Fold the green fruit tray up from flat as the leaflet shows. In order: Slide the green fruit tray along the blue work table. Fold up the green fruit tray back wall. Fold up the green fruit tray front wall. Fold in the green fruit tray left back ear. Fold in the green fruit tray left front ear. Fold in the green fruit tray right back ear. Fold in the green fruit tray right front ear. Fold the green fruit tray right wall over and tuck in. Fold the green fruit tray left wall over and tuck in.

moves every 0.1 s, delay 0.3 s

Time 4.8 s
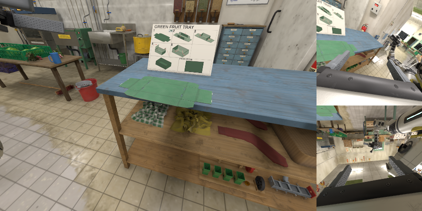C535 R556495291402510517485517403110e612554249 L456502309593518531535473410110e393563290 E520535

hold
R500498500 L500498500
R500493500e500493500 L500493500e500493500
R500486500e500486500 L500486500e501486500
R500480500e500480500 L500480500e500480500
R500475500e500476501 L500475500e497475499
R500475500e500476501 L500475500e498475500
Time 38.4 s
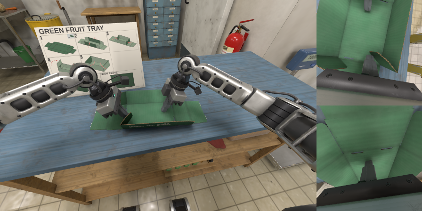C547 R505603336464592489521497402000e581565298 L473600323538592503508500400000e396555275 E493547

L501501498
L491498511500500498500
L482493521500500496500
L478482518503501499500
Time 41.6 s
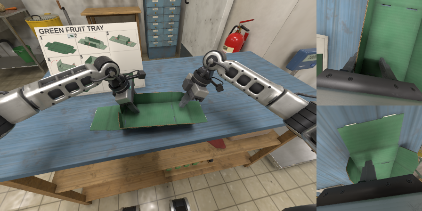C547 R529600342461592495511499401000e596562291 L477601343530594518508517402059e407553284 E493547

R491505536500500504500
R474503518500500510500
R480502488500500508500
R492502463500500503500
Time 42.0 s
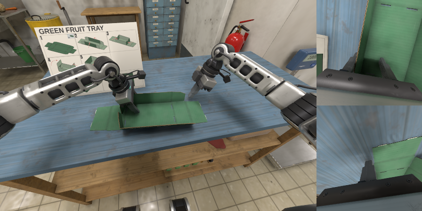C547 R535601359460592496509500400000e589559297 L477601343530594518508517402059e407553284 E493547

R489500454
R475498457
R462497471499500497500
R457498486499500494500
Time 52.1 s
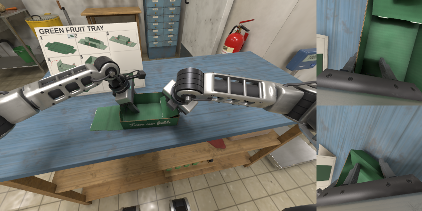C547 R515594336495585553577536448055e589555299 L477601343530594518508517402059e407553284 E493547

R498507505505486490500
R498507505505486490495
R498507504505486489500
R499506503505486489495
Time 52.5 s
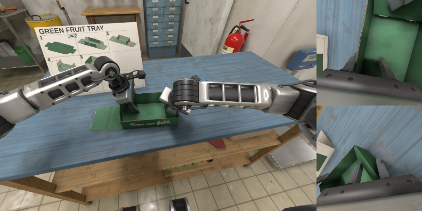C547 R513597338495581559592527471040e588554300 L477601343530594518508517402059e407553284 E493547

R501502504505486489500
R502499504504486489491
R505498503503489491500
R505499502502493493500
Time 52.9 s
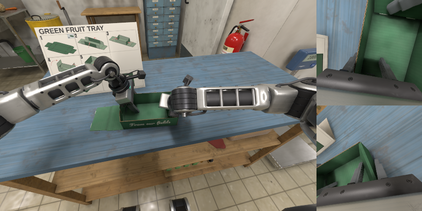C547 R513599340494576564599513493031e588552301 L477601343530594518508517402059e407553284 E493547

R504501501501496496500
R502501501
hold
R501500501500501500485
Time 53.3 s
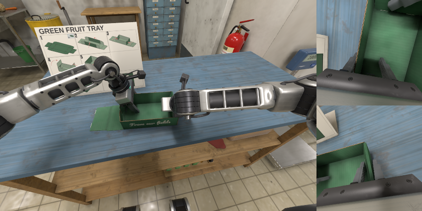C547 R515599340494574567600500509022e590550300 L477601343530594518508517402059e407553284 E493547

hold
hold
hold
hold
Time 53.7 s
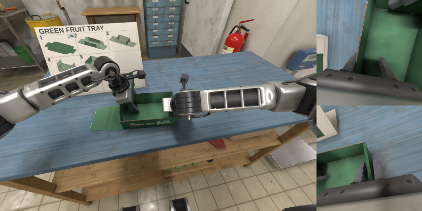C547 R515599341494574567600500509022e590550300 L477601343530594518508517402059e407553284 E493547

hold
hold
hold
R499502501500500500497
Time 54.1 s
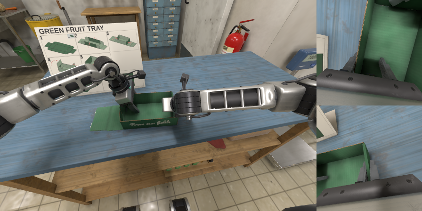C547 R515599341494574567600500509006e590549300 L477601343530594518508517402059e407553284 E493547

R499505501
R499510500
R499515500500501499508
R500519500
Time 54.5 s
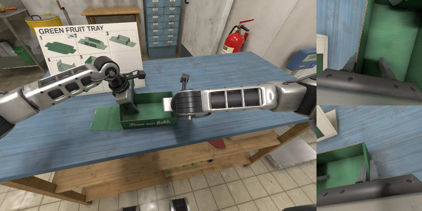C547 R515599341494574567600500509006e590549300 L477601343530594519508517402059e407553284 E493547

R499516501500500500500
R500514501500501500506
hold
hold
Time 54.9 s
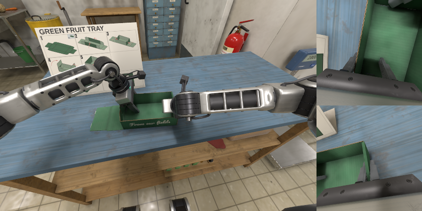C546 R515601341494574566600500509007e590550301 L477602343530594519508517402059e407554285 E493547

hold
hold
hold
hold
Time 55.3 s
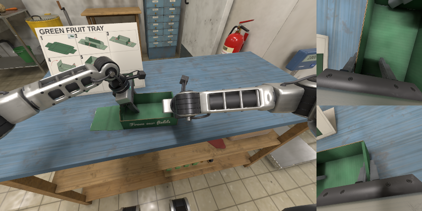C546 R515601341494574566600500509006e590550301 L477601343530594519508517402059e407554285 E493547

R502511503502506494513
R505510504504510489500
R504512504504509491500
R500515504
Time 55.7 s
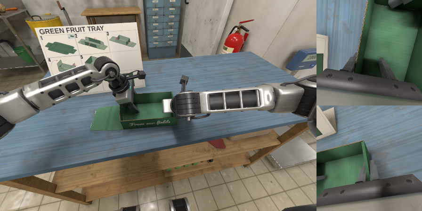C546 R515601341497575567600497507010e588550301 L477601343529594519508517402059e407554285 E493547

hold
R499512503502502500518
R497503501501497504500
R494493500500493509500
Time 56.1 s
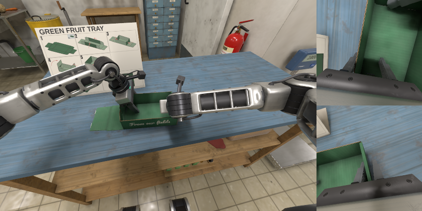C546 R517601341506574567600491501020e585551303 L477602344529594519508518402059e407554285 E493547

R496491500501495507500
hold
hold
hold
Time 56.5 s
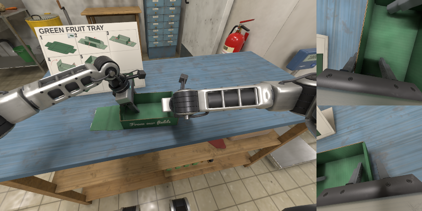C547 R515598340494575566600500508037e590549301 L477601343530594519508517402059e407553284 E493547

hold
hold
R501501501
R501502501
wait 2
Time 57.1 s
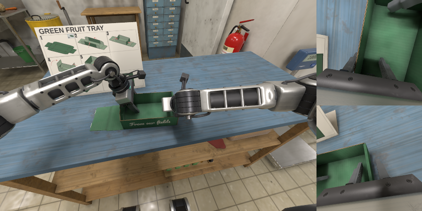C547 R515598340494574567600500509037e590549300 L477601343530594519508517402059e407553284 E493547

hold
R500501498492501498540 L500493500
R500503496484502495540 L499477501
R499504497483503494540 L498460503
